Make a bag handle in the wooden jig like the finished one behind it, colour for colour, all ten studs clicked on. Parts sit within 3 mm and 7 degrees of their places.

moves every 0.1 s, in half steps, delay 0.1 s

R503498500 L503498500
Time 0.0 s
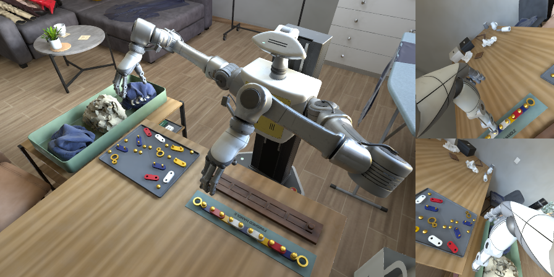C545 R419654480500600500433500426104t509490633i525612635m507613635r489613631e447646576 L505648362500600500567500574104t509510633i525388635m506387635r489387631e601624346

R503496500 L503496500
R503490500e500488500 L503492500e499494499
R504480501e500480500 L504482501e499486499
R504472501e500472500 L504474501e499476499
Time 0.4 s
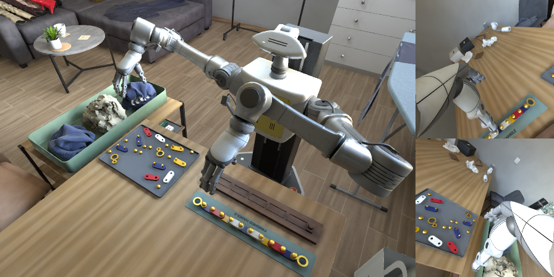C545 R419653480500600500433500426104t509490633i525612635m507613635r489613631e447645576 L505646362500600500567500574104t509510633i525388635m506387635r489387631e600624346

R504466501e500464500 L503468500e499468499
R503458500e500456500 L503460500e499460499
R503452500e501450499 L503452500e499456499
R501444501e501444499 L503444500e499452501
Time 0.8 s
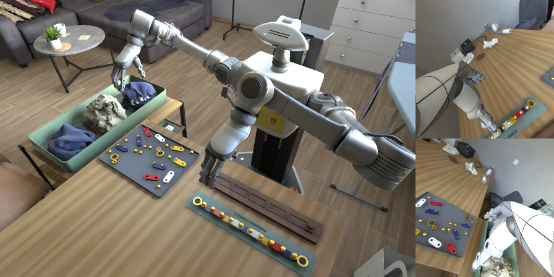C545 R419645480500600500433500426104t509490633i525612635m507613635r489613631e447638576 L505639362500600500567500574104t509510633i525388635m506387635r489387631e601617346

R501440501e503442497 L503442500e497452503
R504450501e501450499 L504452501e497460500
R504456501e500454500 L503454500e497460500
R503456500e500454500 L503456500e499458499
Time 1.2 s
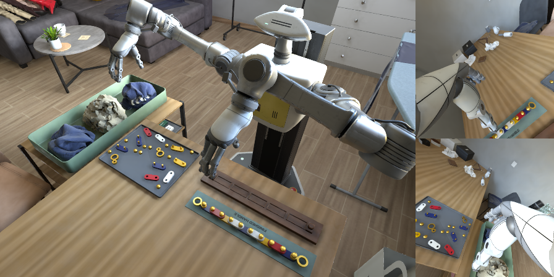C545 R419634480500600500433500426104t509490633i525612635m507613635r489613631e447628576 L505628362500600500567500574104t509510633i525388635m506387635r489387631e600607346

R503454500e500452500 L503454500e499458499
R504454501e500452500 L504454501e499458499
R504452501e500450500 L504454501e499456499
R503452500e501448499 L503454500e499456499
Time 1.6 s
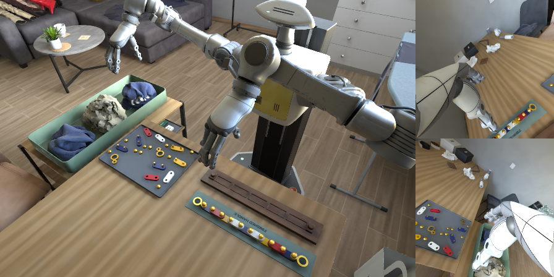C545 R419625480500600500433500426104t509490633i525612635m507613635r489613631e447618576 L505618362500600500567500574104t509510633i525388635m506387635r489387631e600597346

R503452500e501448499 L503452500e497456500
R503454500e501452499 L503456500e497458500
R504458501e500456500 L503458500e499460499
R504456501e500454500 L503456500e499458499
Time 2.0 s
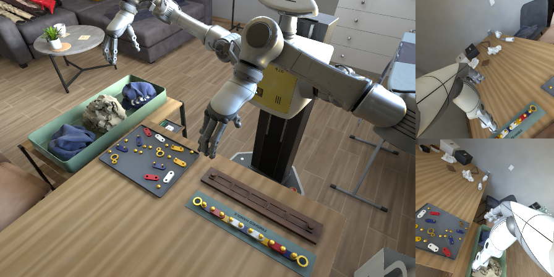C545 R419615480500600500433500426104t509490633i525612635m507613635r489613631e447608576 L505609362500600500567500574104t509510633i525388635m506387635r489387631e600588346

R504452501e500450500 L504452501e499456499
R503452500e501448499 L504452501e499456499
R503452500e501450499 L504454501e499456499
R503454500e501452499 L503456500e499458499
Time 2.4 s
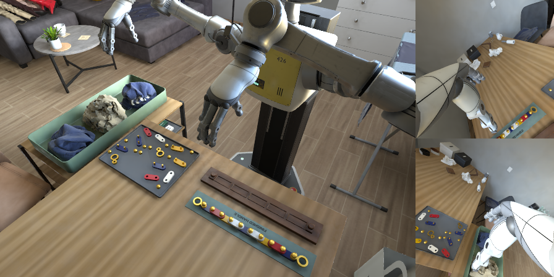C545 R419606480500600500433500426104t509490633i525612635m507613635r489613631e447599576 L505599362500600500567500574104t509510633i525388635m506387635r489387631e600578346

R504454501e501452499 L503454500e497458500
R504454501e501452499 L503456500e497460500
R504456501e501454499 L504458501e499462499
R504458501e500456500 L504458501e499462499
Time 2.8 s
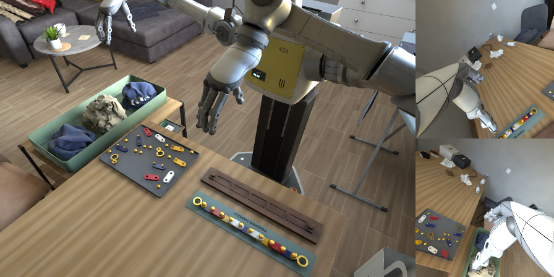C545 R419596480500600500433500426104t509490633i525612635m507613635r489613631e447590576 L505590362500600500567500574104t509510633i525388635m506387635r489387631e600569347

R503458500e500454500 L504458498e499460499
R503456500e500452500 L503456500e499458499
R504454501e501450499 L503454500e499458499
R504452501e501450499 L504454501e497458500
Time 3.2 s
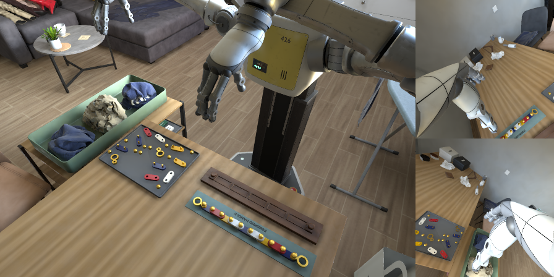C545 R419587480500600500433500426104t509490633i525612635m507613635r489613631e447581576 L505581362500600500567500574104t509510633i525388635m506387635r489387631e600560346

R504456501e501454499 L504458501e499460499
R504464501e500460500 L504464501e499464499
R503472500e499466501 L503472500e500470497
R503480500e500474500 L503482500e500480497
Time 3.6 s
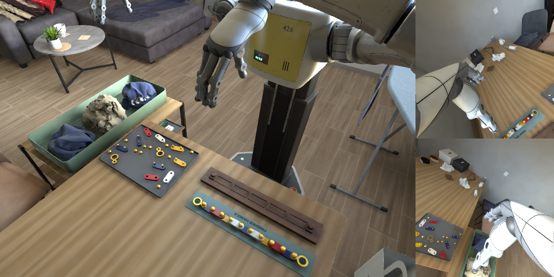C545 R419579480500600500433500426104t509490633i525612635m507613635r489613631e447572576 L505573362500600500567500574104t509510633i525388635m506387635r489387631e600551346

L504490498
R504494501
L504496501
hold
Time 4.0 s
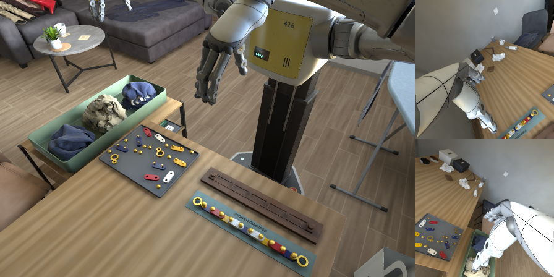C545 R419578480500600500433500426104t509490633i525612635m507613635r489613631e447570576 L505571362500600500567500574104t509510633i525388635m506387635r489387631e601548346

hold
hold
B499500505
B496501518
B493501535
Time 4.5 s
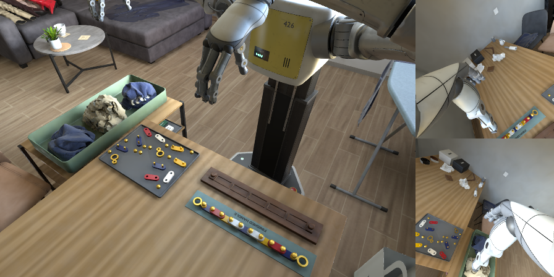C545 R419578479500600500434500425104t509490633i525612635m507613635r489613631e447570576 L505571362500600500567500575104t509510633i525388635m506387635r489387631e601548346

B490501550
B488501561
B486502566
B486502566
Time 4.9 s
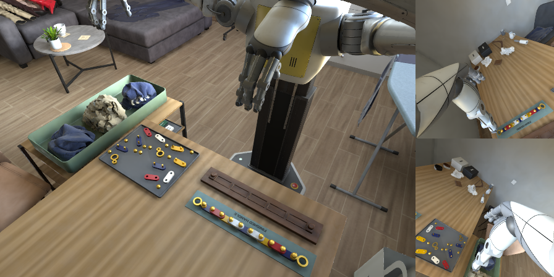C545 R425577460500600500444500417104t509490633i525612635m507613635r489613631e440570560 L527571356500600500556500583104t509510633i525388635m506387635r489387631e624548354

B488502561
B490501551
R500500500 B493501536
B496500519
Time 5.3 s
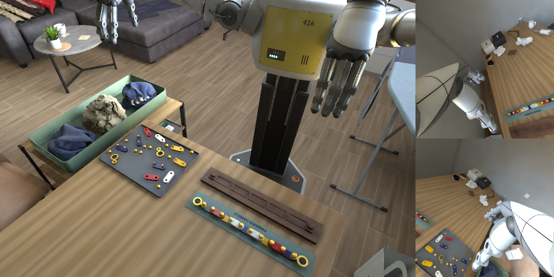C545 R437577437500600500460500408104t509490633i525612635m507613635r489613631e434569538 L556571353500600500540500592104t509510633i525388635m506387635r489387631e652548367

hold
hold
hold
hold
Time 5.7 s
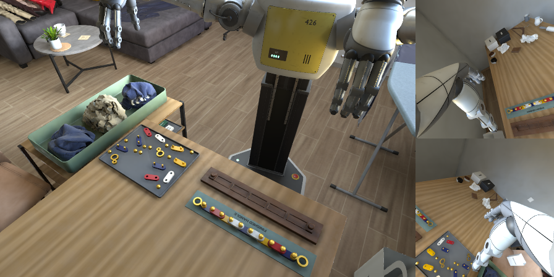C545 R439578433500600500463500407104t509490633i525612635m507613635r489613631e433569533 L561571353500600500537500593104t509510633i525388635m506387635r489387631e656548371

hold
hold
hold
hold
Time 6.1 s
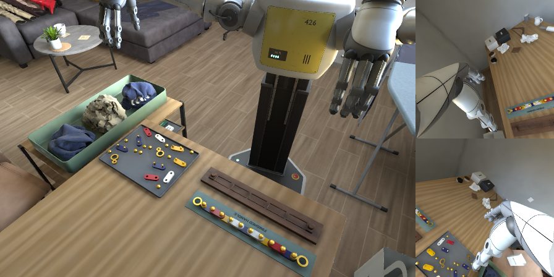C545 R440577433500600500463500407104t509490633i525612635m507613635r489613631e433569534 L561571353500600500537500593104t509510633i525388635m506387635r489387631e656548371

hold
Ri498500500m499490500r500496501
Ri495500500m498463491r499475498
Ri493500500m499441467r499439478
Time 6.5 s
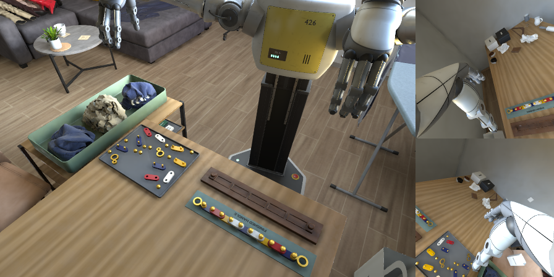C545 R439578433500600500463500407104t509490633i525612635m506611635r489613631e433569534 L561571353500600500537500593104t509510633i525388635m506387635r489387631e656548371

Ri494500499m501448450r500436450
Rr502460445
Rr502489461
Rm501498492r501499488
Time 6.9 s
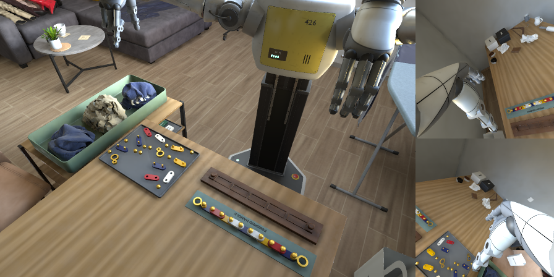C545 R439578433500600500463500407073t509490633i517609635m506548589r488543587e433569534 L561571353500600500537500593104t509510633i525388635m506387635r489387631e656548371

Rm500500495r500500495
Rm500500496r500500498
R499502499499500501500
R488514489499498504500
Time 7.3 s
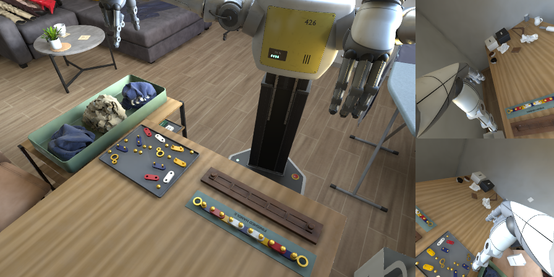C545 R439578433500600500463500407071t509490633i517608636m506547580r489543572e433570534 L561571353500600500537500593104t509510633i525388635m506387635r489387631e656548371

R475530477498496509500
R460548469498494514500
R449564464497490521500
R440582462495486526500
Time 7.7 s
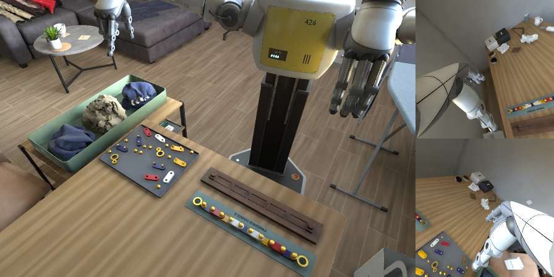C545 R433584428494600499466497406071t509490633i517608636m506547580r489543571e433570534 L561571353500600500537500593104t509510633i525388635m506387635r489387631e656548371

R433602463499480531500
R435620470502474537500
R442636480503466541500e499522507
R457648491505460539500e500520508
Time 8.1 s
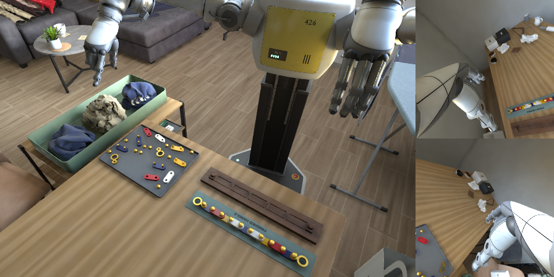C545 R418605420474596497480492402071t509490633i517608636m506547580r489543571e432573534 L561571353500600500537500593104t509510633i525388635m506387635r489387631e656548371

R475654501506458532500e499520510
R491650513504460522500e500512506
R504640525502466507500e501500501
R510628536500476492500e501490499
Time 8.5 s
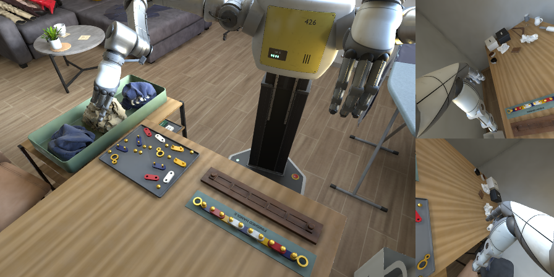C545 R411636419454588491511495401071t509490633i517608636m506547580r489543571e433576536 L561571353500600500537500593104t509510633i525388635m506387635r489387631e656548371

R509608546499486480500e500484494
R505592559503494473500e500480492
R506580571504498469500e501478493
R506568582507500469500
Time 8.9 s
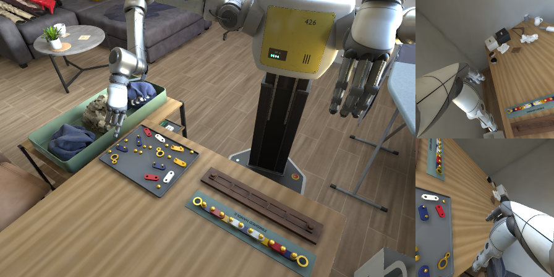C545 R412661428465593487522494403071t509490633i517608636m506547580r489543571e433572535 L561571353500600500537500593104t509510633i525388635m506387635r489387631e656548371

R510558590510500468500
R511544589512502473500
R514534583512504475500
R515526576510504480500
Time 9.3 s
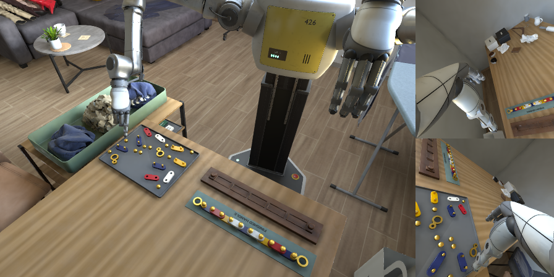C545 R414674445487599492520495402071t509490633i517608636m506547580r489543571e434567535 L561571353500600500537500593104t509510633i525388635m506387635r489387631e656548371

R514518564509502484500
R511510548508502488500
R507504528
R505500513503500497500
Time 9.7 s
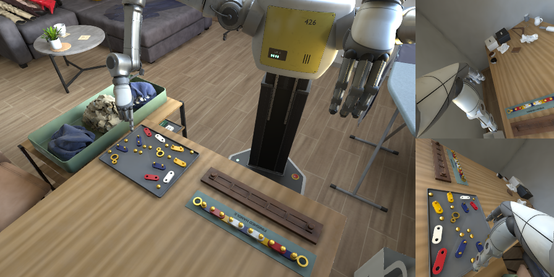C545 R416679459499600500518500402071t509490633i517608636m506547580r489543571e435564535 L561571353500600500537500593104t509510633i525388635m506387635r489387631e656548371

hold
hold
hold
hold
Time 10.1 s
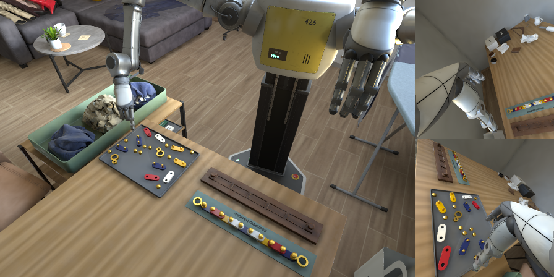C545 R416679459500600500518500402071t509490633i517608636m506547580r489543571e435564535 L561571353500600500537500593104t509510633i525388635m506387635r489387631e656548371

hold
R506496503
R507496504
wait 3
R510496495500492500500t501505501i499500500
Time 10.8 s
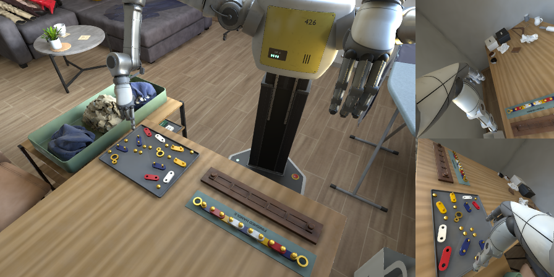C545 R417679460500600500518500402071t509490633i517608636m506547580r489543571e435563535 L561571353500600500537500593104t509510633i525388635m506387635r489387631e656548371

R518496484499482501500t501508501i499496500
R526498472499472501500t502511501i500493500
R534498463499464499500t502511500i500491499
R542498451500462497500t502510499i500491499
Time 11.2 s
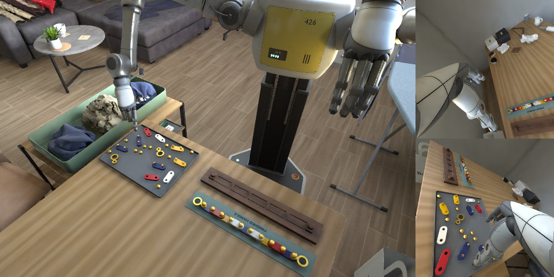C545 R419679456499600500529500404061t510498634i516603636m506547580r489543571e434567535 L561571353500600500537500593104t509510633i525388635m506387635r489387631e656548371

R551498438501462499500t502509500i500491500
R559500427500462500500t502509500i500495500
R563502419500462500500t501505500i500495500
R564516418500462500500t501503500i500496500
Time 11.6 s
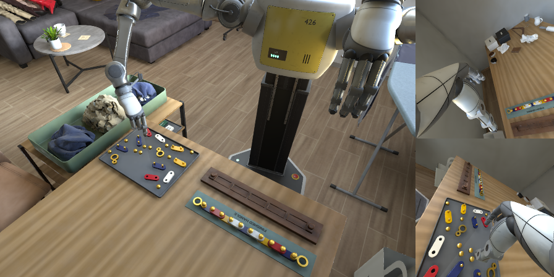C545 R429679443500600500555500416044t512510634i516592636m506547580r489543571e430577528 L561571353500600500537500593104t509510633i525388635m506387635r489387631e656548371

R562534421500462500500t500499500i500499500
R551554435500462500500t501512499i501488499m500500499r500500499
R538566453500462500500t500499500i500499500m501500500r500501500
R524568473500462500500t500499500i500499500m500500501r500500501
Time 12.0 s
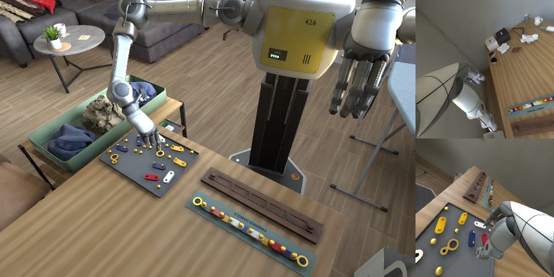C545 R441686427500600500576500435038t513514634i517588635m506547580r489543571e427592513 L561571353500600500537500593104t509510633i525388635m506387635r489387631e656548371

R515560487499462499500t499497500m500500501r500500501
R508546497500468500500
R506534500499478501500
R503518500499488501500
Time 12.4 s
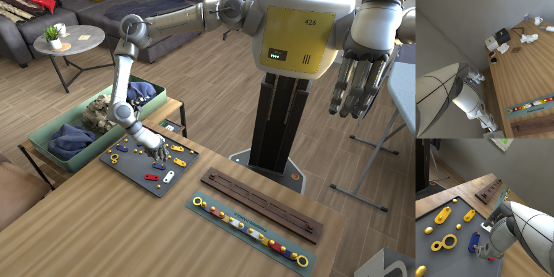C545 R445700422501600500591499459036t513515634i517586635m507547581r489543572e428606501 L561571353500600500537500593104t509510633i525388635m506387635r489387631e656548371

hold
hold
hold
hold
hold
